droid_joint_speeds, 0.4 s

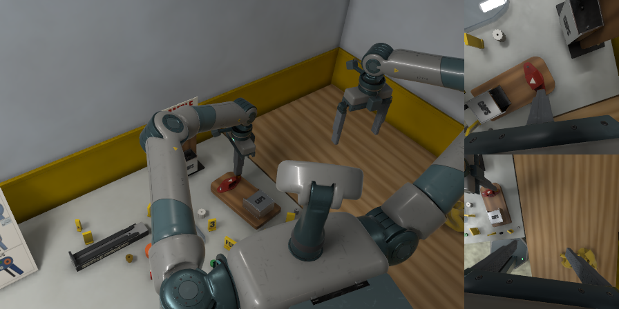R joints -13 126 23 118 -55 80 -144, 448 -404 310, 0 0 -100, 0 -100 0, 128. L joints 101 -6 -117 68 -69 69 161, 642 -120 59, 0 0 -100, 100 5 0, 0. Torso joints 646. Base. Camera -397 372 1239, 66 -30 -69, -37 -93 5

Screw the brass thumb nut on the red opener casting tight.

[0.00, 0.00, 0.00, 0.00, 0.00, 0.00, 0.00, 0.00, -0.02, -0.01, -0.01, -0.01, -0.01, -0.02, 0.01, 1.00, 0.000, 0.000, 0.000, 0.000]
